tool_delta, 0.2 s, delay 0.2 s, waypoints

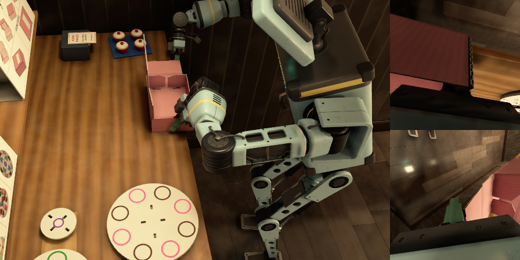R 2 1213 1430, -3 74 -68, 13 -67 -73, 0. L 1 1166 1055, -52 85 -7, 15 0 -99, 9. Base. Camera 2092, 5 74 67, 100 -7 0

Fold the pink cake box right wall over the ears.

R483579484519497488500 L503501508500500499495 B501500500
